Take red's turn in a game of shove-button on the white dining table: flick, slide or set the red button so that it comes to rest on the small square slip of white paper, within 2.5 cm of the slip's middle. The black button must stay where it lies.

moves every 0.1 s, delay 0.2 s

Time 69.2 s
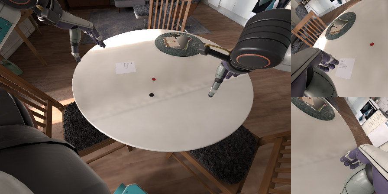C552 R563573324500600500557500582093t515490622i521603619m504605623r487605619l472601598e610517248 L450558350500600500443500418093t515510622i521397619m504395623r487394619l472399598e383555286

hold
Lm500501500
Li498500500m500515501r500508502l500502501
Li496500500m500539494r500536501l501519507
Li495500500m501558477r501558485l504543503
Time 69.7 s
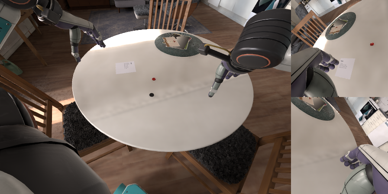C552 R563573324500600500557500582093t515490622i521603619m504605623r487605619l472601598e610517247 L450558350500600500443500418093t515510622i521397619m504396623r487395619l472399598e383555286

Lm502552466r503562465l509561482
Lm502531470r504540462l509549468
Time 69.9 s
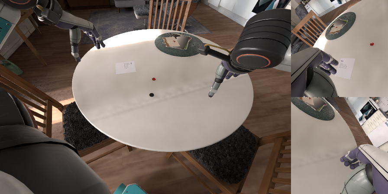C552 R563573324500600500557500582093t515490622i521603619m504605623r487605619l472601598e610517247 L450558350500600500443500418086t515510622i519397619m504421622r487416622l472409603e383555286

Li499500500r503517471l507527470
Lm501503493l503508483
